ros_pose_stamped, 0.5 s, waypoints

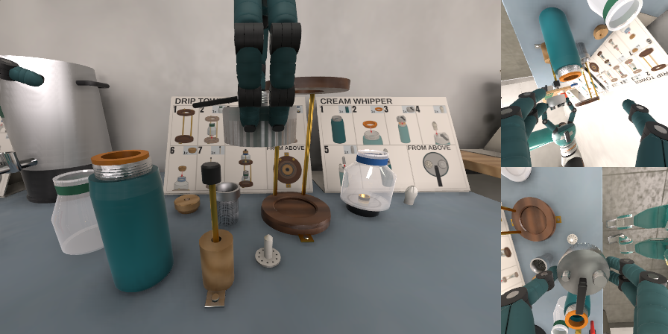R 388 -61 229, 1 -2 -100, -99 15 -1, 65, tips 0 -44 145, 12 38 146, -12 39 146. L 429 191 244, 39 -83 -39, 90 25 36, 112, tips 0 65 146, 12 -64 147, -12 -64 147. Base. Head -10 17. Camera 195 -16 231, 94 -17 -30, -17 -98 0
right_pose: {position: {x: 0.3877, y: -0.0606, z: 0.2292}, orientation: {x: 0.651, y: -0.759, z: 0.008, w: 0.003}}
right_gripper: {position: 0.0653}
right_thumb: {thumb_x: 0.0000, thumb_y: -0.0438, thumb_z: 0.1453}
right_index: {index_x: 0.0115, index_y: 0.0383, index_z: 0.1463}
right_middle: {middle_x: -0.0115, middle_y: 0.0388, middle_z: 0.1464}
left_pose: {position: {x: 0.4286, y: 0.1910, z: 0.2442}, orientation: {x: 0.580, y: 0.600, z: -0.199, w: 0.515}}
left_gripper: {position: 0.1124}
left_thumb: {thumb_x: 0.0000, thumb_y: 0.0654, thumb_z: 0.1457}
left_index: {index_x: 0.0115, index_y: -0.0639, index_z: 0.1467}
left_middle: {middle_x: -0.0115, middle_y: -0.0641, middle_z: 0.1469}
base: {forward: 0.0000, left: 0.0000, turn_left: 0.000}
head: {pan: -0.176, tilt: 0.301}

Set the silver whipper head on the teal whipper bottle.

right_pose: {position: {x: 0.4311, y: 0.1105, z: 0.2529}, orientation: {x: 0.691, y: -0.723, z: 0.005, w: -0.001}}
right_gripper: {position: 0.0503}
right_thumb: {thumb_x: 0.0000, thumb_y: -0.0177, thumb_z: 0.1404}
right_index: {index_x: 0.0115, index_y: 0.0165, index_z: 0.1423}
right_middle: {middle_x: -0.0115, middle_y: 0.0160, middle_z: 0.1423}
left_pose: {position: {x: 0.4186, y: 0.1717, z: 0.1364}, orientation: {x: 0.460, y: 0.602, z: -0.328, w: 0.564}}
left_gripper: {position: 0.1126}
left_thumb: {thumb_x: 0.0000, thumb_y: 0.0653, thumb_z: 0.1457}
left_index: {index_x: 0.0115, index_y: -0.0638, index_z: 0.1464}
left_middle: {middle_x: -0.0115, middle_y: -0.0645, middle_z: 0.1469}
base: {forward: 0.0001, left: 0.0000, turn_left: 0.000}
head: {pan: -0.177, tilt: 0.301}
